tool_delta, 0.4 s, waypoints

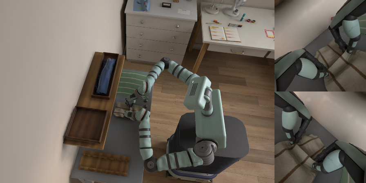R -6 1288 731, -5 98 -20, -100 -6 -5, 0, tips 14 29 104, 18 41 105, 3 42 104. L -14 1287 645, -3 98 22, 97 8 -23, 0, tips 15 -31 106, 17 -42 105, 4 -40 105. Base. Camera 2111, 3 83 55, 100 -4 0

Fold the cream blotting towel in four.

R506500465500500500500t500515495i499491496m500498499 L506499465500500500500t500482494i499511496m500504498 B500500500
